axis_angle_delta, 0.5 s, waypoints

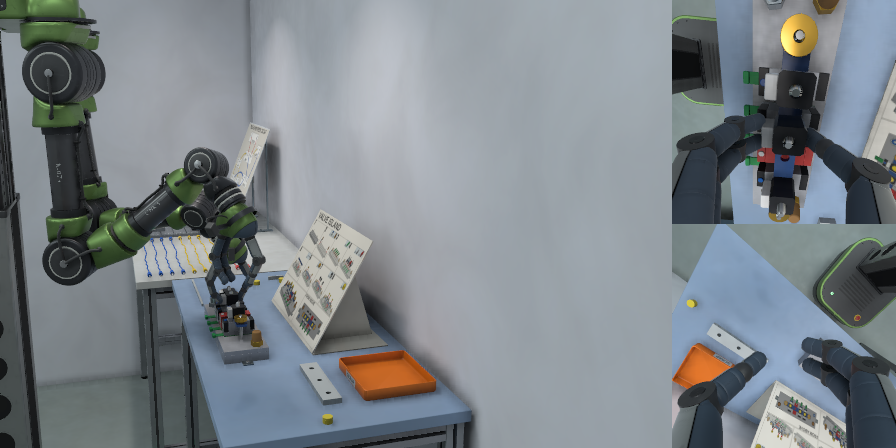R 398 -360 1041, 0 0 -100, -70 71 0, 35, tips 0 -26 146, 12 26 146, -12 26 147. L 426 -29 898, -2 0 -100, 100 0 -2, 35, tips 0 26 145, 12 -27 146, -12 -27 147. Base. Camera 174 -1782 1453, 29 94 -21, 96 -29 0

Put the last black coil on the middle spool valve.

right position: 0.0 0.0 0.1; rotation: -0.17 0.29 0.94 0.6; gripper: 3.5; thumb: 0.0 0.0 0.0; index: 0.0 0.0 0.1; middle: 0.0 0.0 0.0
left position: 0.0 0.0 -0.6; gripper: 3.6; thumb: 0.0 0.2 0.0; index: 0.0 -0.1 0.0; middle: 0.0 -0.1 0.0
base: 0.0 0.0 0.0
